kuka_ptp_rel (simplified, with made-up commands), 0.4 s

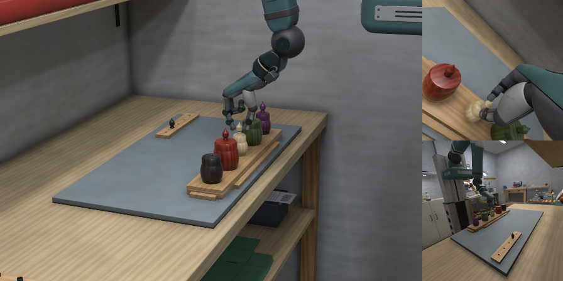R joints 3 66 128 -51 0, 451 -8 110, 0 0 -100, 100 -5 0, 10, tips 15 30 124, 15 63 126, 7 45 64. Torso joints 844. Base. Camera -90 1494 623, 36 -88 -33, -93 -37 -2

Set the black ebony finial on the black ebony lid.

PTP_REL {A1 0.00, A2 -0.34, A3 0.27, A4 0.07, A5 0.00}
GRIP(12.5)
SET_thumb({thumb_x 0.0, thumb_y 1.2, thumb_z -0.1})
SET_index({index_x 0.4, index_y -1.2, index_z -1.0})
SET_middle({middle_x -1.0, middle_y -1.8, middle_z 6.9})
